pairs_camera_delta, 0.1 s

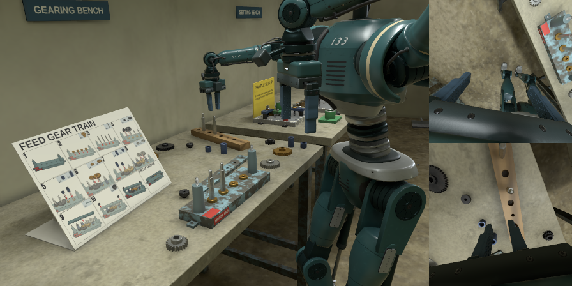R -2 -158 1554, 7 95 29, 78 -23 58, 30. L 171 -48 726, 6 95 30, -19 -29 94, 110. Base. Camera 492, -6 -95 -30

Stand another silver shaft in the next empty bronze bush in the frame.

R: position x=-1 y=-10 z=+45 rotation rx=+0.5 ry=+0.3 rz=+0.3 | L: position x=+0 y=+0 z=+0 | base forward=+0 left=+0 turn_left=+0.0
